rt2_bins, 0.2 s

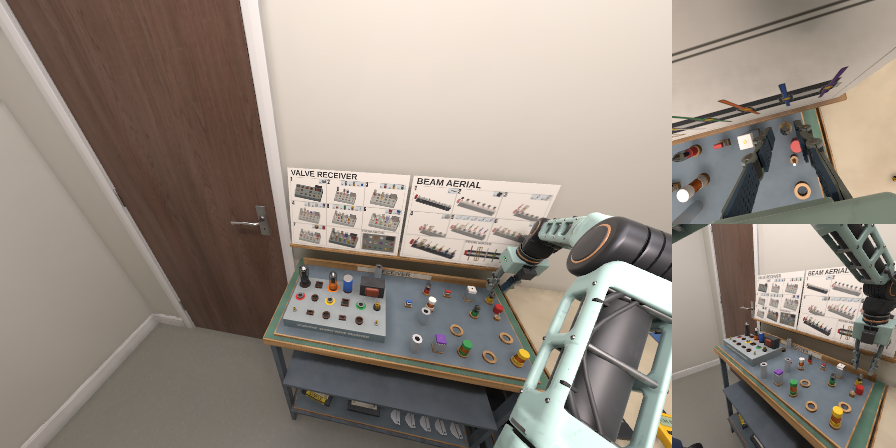R 643 -309 101, 24 0 -97, 0 -100 0, 36. Base. Camera 8 151 714, 82 15 -55, 18 -98 0

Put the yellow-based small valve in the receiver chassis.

0 128 128 125 128 128 128 188 128 128 128
